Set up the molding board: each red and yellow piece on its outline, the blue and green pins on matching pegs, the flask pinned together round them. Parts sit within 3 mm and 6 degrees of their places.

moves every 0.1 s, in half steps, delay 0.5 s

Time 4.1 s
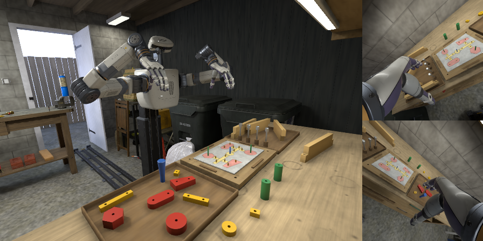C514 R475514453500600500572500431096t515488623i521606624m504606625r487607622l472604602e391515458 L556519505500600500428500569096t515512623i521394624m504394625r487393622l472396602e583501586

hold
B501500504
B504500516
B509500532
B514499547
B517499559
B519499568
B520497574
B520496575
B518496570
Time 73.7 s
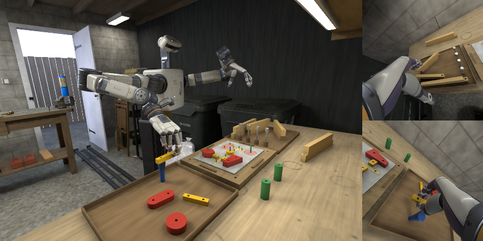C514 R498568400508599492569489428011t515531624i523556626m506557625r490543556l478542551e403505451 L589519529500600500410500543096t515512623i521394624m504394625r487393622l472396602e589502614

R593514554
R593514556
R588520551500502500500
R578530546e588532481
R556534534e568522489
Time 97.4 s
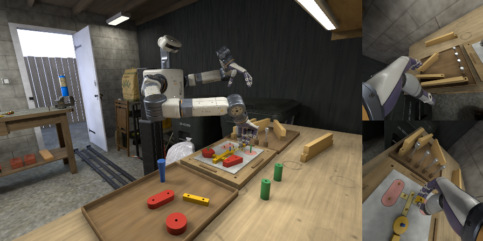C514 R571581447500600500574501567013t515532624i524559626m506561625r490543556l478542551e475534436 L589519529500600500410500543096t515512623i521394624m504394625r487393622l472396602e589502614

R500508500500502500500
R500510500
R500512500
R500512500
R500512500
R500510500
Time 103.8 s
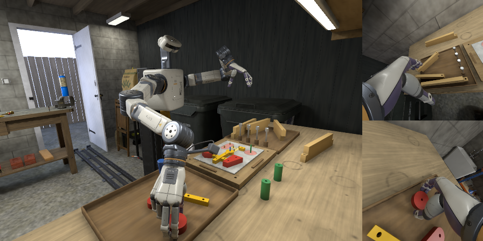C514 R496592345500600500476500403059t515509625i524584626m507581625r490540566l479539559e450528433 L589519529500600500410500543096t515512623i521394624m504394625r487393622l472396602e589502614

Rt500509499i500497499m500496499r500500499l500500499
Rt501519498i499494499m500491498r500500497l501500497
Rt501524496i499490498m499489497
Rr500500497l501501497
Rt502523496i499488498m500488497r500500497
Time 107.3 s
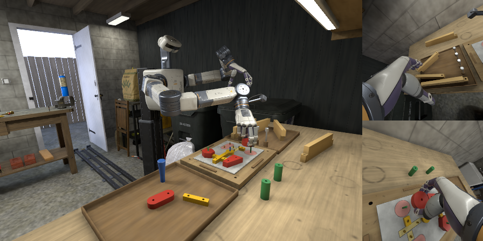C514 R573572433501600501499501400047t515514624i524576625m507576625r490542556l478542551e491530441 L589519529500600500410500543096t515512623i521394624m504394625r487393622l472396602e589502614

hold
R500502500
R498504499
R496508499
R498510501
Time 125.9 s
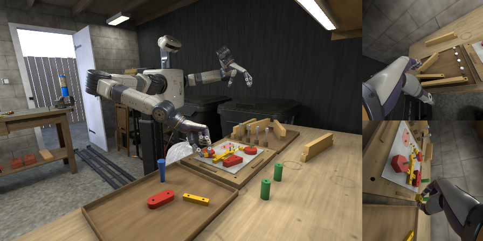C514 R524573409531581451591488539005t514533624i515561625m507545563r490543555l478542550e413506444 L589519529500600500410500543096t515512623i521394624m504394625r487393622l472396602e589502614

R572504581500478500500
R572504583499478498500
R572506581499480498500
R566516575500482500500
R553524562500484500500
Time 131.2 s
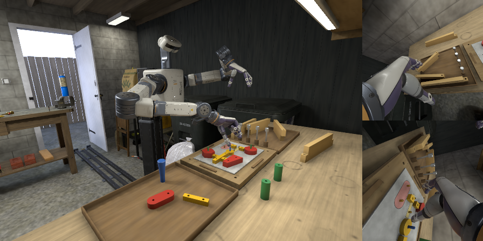C514 R563579454548582467570488571090t515491624i521601626m505592626r490541566l479539559e445530434 L589519529500600500410500543096t515512623i521394624m504394625r487393622l472396602e589502614

R488468479503520503500t499514501i500490500m500488500
R474474462506538507500t499512500i501490500m500488500
R463486446509552508500t500513500i500489500m500488500
R460496441509558510500t500512500i500490500m500488500
R461502436511560509500t500504500m500493500
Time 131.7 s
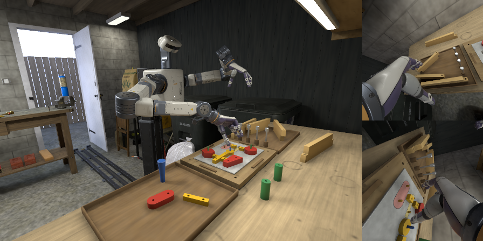C514 R563577454548581467570488571087t516495624i523596626m506598625r490541566l479539559e445530434 L589519529500600500410500543096t515512623i521394624m504394625r487393622l472396602e589502614

R460506435512560507500t500504500i500498500m500497500
R460506435512562505500t500502500i500495500m500496500
R461506436512562505500t500503500
R460504435513560502500t500506499i500496499m500496499r500500499
R460506433513560502500t500500499m500499500r500499500
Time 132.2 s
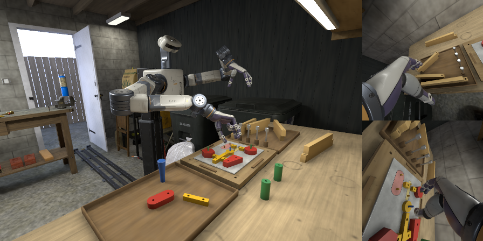C514 R555573442528586458591490539050t515515625i523580626m506580625r490541566l479539559e440526435 L589519529500600500410500543096t515512623i521394624m504394625r487393622l472396602e589502614

R458506433513560500500t501500500
R458506435512560499500t500499500i500501500r500500501e502492499
R458506435513560496500
R458506433513560496500
R455506432511562495500
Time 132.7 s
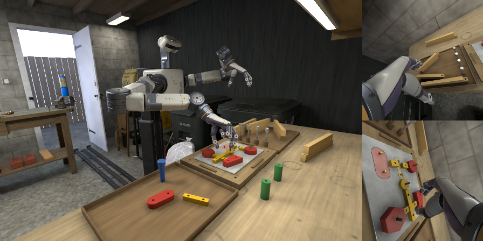C514 R543574425502592461599492486039t515520624i523574625m506574625r490541565l479539559e437525435 L589519529500600500410500543096t515512623i521394624m504394625r487393622l472396602e589502614

R455506432510562493500
R456506434510562493500
R456506434510560491500
R456506434507560490500
R453506432505560490500
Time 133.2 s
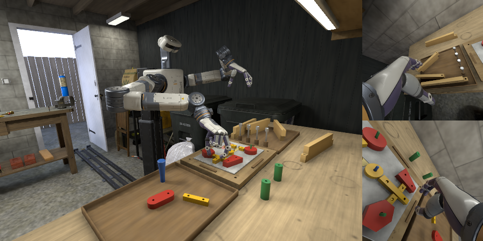C514 R532576409487596476577494437041t515519624i523575625m506575625r490540566l479539560e436523435 L589519529500600500410500543096t515512623i521394624m504394625r487393622l472396602e589502614

R456506434505560488500
R456506434505560488500
R454508434502562487500
R454510436500560487500
R455516440499556488500
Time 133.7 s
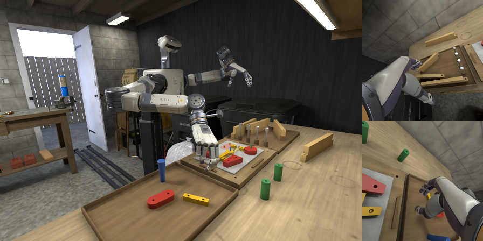C514 R520578392486599492533497405041t515519624i523575625m506575625r490540566l479539560e436524435 L589519529500600500410500543096t515512623i521394624m504394625r487393622l472396602e589502614

R462522449499550490500
R476528467498532494500e516504497
R490530486e506506500
R497518497498502501500e504502499
Re502502499
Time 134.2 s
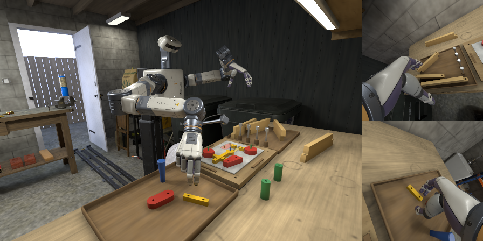C514 R509580376496600500479500402041t515519624i523575625m506575625r490540566l479539560e439526435 L589519529500600500410500543096t515512623i521394624m504394625r487393622l472396602e589502614

hold
R500500500
hold
R501504502t500504501i500496501m500495500
R501508502
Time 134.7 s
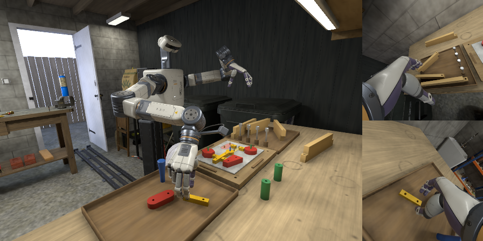C514 R505586370500600500461500408041t515519624i523575625m506575625r490540566l479539560e442528435 L589519529500600500410500543096t515512623i521394624m504394625r487393622l472396602e589502614

R501516502t500504500i500495500m500495500
R501524502t500505500i500494500m500495500
R501528502t500505500i500494500m500495500
R502522499t500505500i500494500m500495500
R502514499t500505500i500494500m500495500
Rt500505500i500494500m500495500
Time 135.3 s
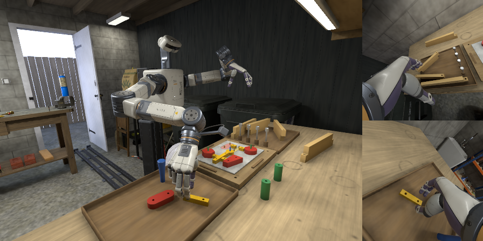C514 R505587370500600500461500408033t515522625i523571626m506570625r490540566l479539560e442528434 L589519529500600500410500543096t515512623i521394624m504394625r487393622l472396602e589502614

Rt500505500i500494500m500495500
Rt500505500i500493500m500495500
Rt500502499i500498499m500499499
R500500500t501510497i499495498m500496498r500500498l500500499
Rt502519493i498492496m500493496r500500497l500500497
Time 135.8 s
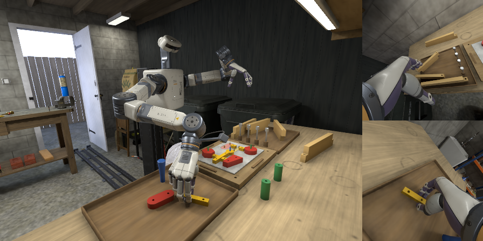C514 R505592370500600500461500408016t515531625i524561626m506561626r490540566l479539560e443530435 L589519529500600500410500543096t515512623i521394624m504394625r487393622l472396602e589502614

Rt502523492i498489496m500490496r500500497
Rm499490495r500500497l501500497
Rr500500497
Rr500500497l501501498
R500498500r500500497l500500498
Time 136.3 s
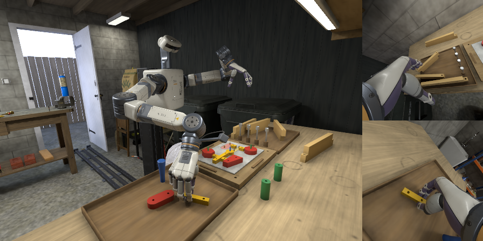C514 R505592370500600500461500408012t515532624i524559626m506559625r490540565l479539558e443530435 L589519529500600500410500543096t515512623i521394624m504394625r487393622l472396602e589502614

R500486500
R501468502i498488496r500501497l500500498
R508444512500496500500
R520432525500488500500
R540446553500476500500r499501499l500501499
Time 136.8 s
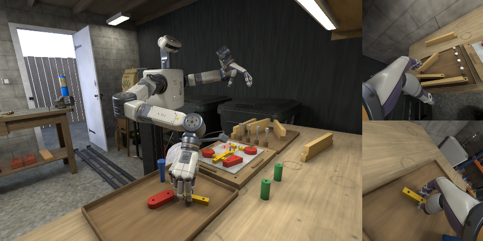C514 R505592370500600500461500408011t515533624i524558626m506559625r490540560l479540555e443530435 L589519529500600500410500543096t515512623i521394624m504394625r487393622l472396602e589502614

R558470579502464499500
R568486591502458499500
R571488592500458500500t503522492r500501499l500501499
R571490594500458500500
R571490594500458500500
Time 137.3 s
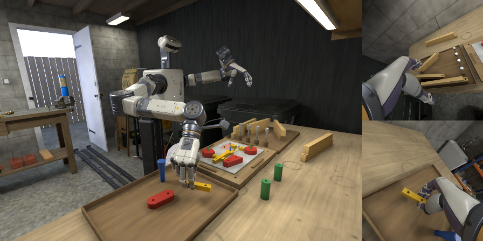C514 R508581374500600499466500406011t515533624i524558626m506559625r490541557l479540552e441527434 L589519529500600500410500543096t515512623i521394624m504394625r487393622l472396602e589502614

R571490594502458499500
R571490592502458499500e530510497
R571490592502458499500e537510498
R571488592500458500500e541512498
R571490592500458500500
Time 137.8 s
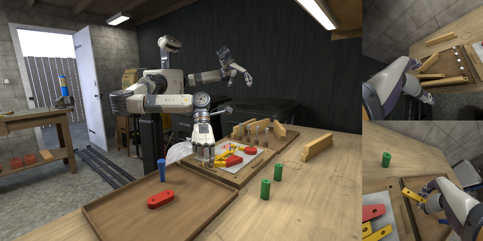C514 R525577397500600499502499400011t515533624i524558626m506559625r490542556l478542551e441527434 L589519529500600500410500543096t515512623i521394624m504394625r487393622l472396602e589502614

R571490594500458500500
R571490592502458499500
R568492589502460499500
R555516576502466499500
R541540555500474500500
